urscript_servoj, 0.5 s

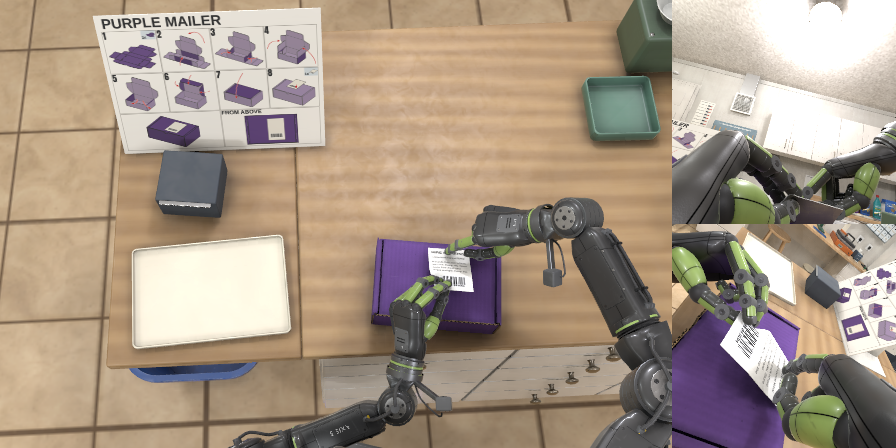R joints 90 31 -94 63 128 -67 -65, 566 -114 998, -2 5 -100, 1 100 5, 0, tips 33 78 94, 29 110 121, 5 40 64, -10 38 59, -22 37 55. L joints 10 4 -55 105 -92 -53 129, 474 -51 1027, 89 -44 -12, -38 -56 -73, 0, tips 15 -41 124, 24 -51 125, 6 -53 124, -10 -42 60, -21 -41 54. Torso joints 451. Base. Camera 62 58 2286, 36 8 -93, 22 -98 0
servoj([1.5679, 0.5395, -1.6390, 1.1004, 2.2271, -1.1777, -1.1399]) # right
rq_move(255) # right
set_thumb([0.033, 0.078, 0.094]) # right
set_index([0.029, 0.110, 0.121]) # right
set_middle([0.005, 0.040, 0.064]) # right
set_ring([-0.010, 0.038, 0.059]) # right
set_little([-0.022, 0.037, 0.055]) # right
servoj([0.1698, 0.0730, -0.9528, 1.8365, -1.5995, -0.9306, 2.2456]) # left
rq_move(255) # left
set_thumb([0.015, -0.041, 0.124]) # left
set_index([0.024, -0.051, 0.125]) # left
set_middle([0.006, -0.053, 0.124]) # left
set_ring([-0.010, -0.042, 0.060]) # left
set_little([-0.021, -0.041, 0.054]) # left
set_torso([0.451])
set_base([0.000, 0.000, 0.0000])

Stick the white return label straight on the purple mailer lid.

servoj([1.5462, 0.5401, -1.6369, 1.1020, 2.2181, -1.1631, -1.1490]) # right
set_index([0.029, 0.110, 0.122]) # right
set_little([-0.022, 0.037, 0.054]) # right
set_thumb([0.015, -0.044, 0.123]) # left
set_index([0.023, -0.050, 0.124]) # left
set_base([0.000, 0.000, 0.0003])
